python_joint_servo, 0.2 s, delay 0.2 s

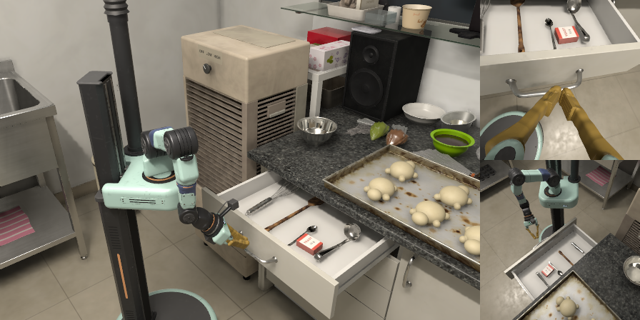R joints 57 58 129 -75 -47 -4, 319 -107 756, 65 30 -70, 37 -93 -6, 0. Torso joints 665. Camera 394 -1060 1593, -8 86 -50, 100 9 0
arm.servo_j([0.988, 1.006, 2.247, -1.317, -0.813, -0.070])
arm.gripper.move(0.000)
torso.move(0.665)

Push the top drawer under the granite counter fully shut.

arm.servo_j([1.112, 1.347, 2.021, -1.386, -0.978, -0.274])
